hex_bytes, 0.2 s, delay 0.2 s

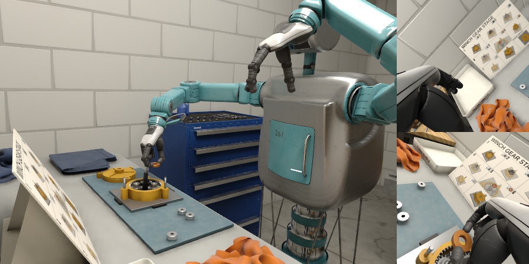R -132 296 943, 15 98 -8, -48 0 -88, 16, tips 17 24 107, 17 68 108, 6 44 63. L 160 13 650, 0 100 0, 87 0 49, 96, tips 15 12 123, 21 -106 124, 4 -106 125. Base. Camera 1226, 1 18 98, 100 -4 0

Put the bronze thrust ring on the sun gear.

77C7E38958147F27DFFB7800800800800800800800800800800800800800800800000800800800800800800800800800800800800
